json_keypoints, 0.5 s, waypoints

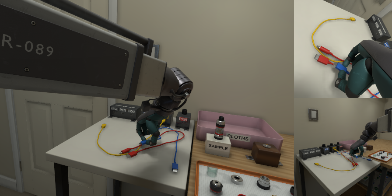R 545 -210 31, -8 -7 -100, 69 71 -10, 0, tips 18 36 104, 19 59 103, 7 32 72, -8 28 66, -17 31 58. Base. Camera 36 -300 302, 96 18 -22, 20 -98 6
{"arm": {"points": [553.7, -202.5, 150.3, 537.7, -217.5, 31.9, 551.6, -203.2, 29.9], "thumb": [17.6, 35.5, 104.3], "index": [18.9, 58.7, 103.4], "middle": [6.7, 31.8, 72.4], "ring": [-7.6, 28.0, 65.9], "little": [-16.9, 30.7, 57.7]}, "base": [0.0, 0.0, 0.000]}

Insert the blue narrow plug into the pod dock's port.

{"arm": {"points": [592.1, -188.7, 154.1, 572.1, -191.7, 35.4, 592.3, -189.1, 33.7], "thumb": [17.8, 39.5, 101.5], "index": [20.1, 52.4, 100.8], "middle": [6.8, 32.0, 69.5], "ring": [-8.6, 29.2, 63.2], "little": [-16.7, 31.0, 56.9]}}
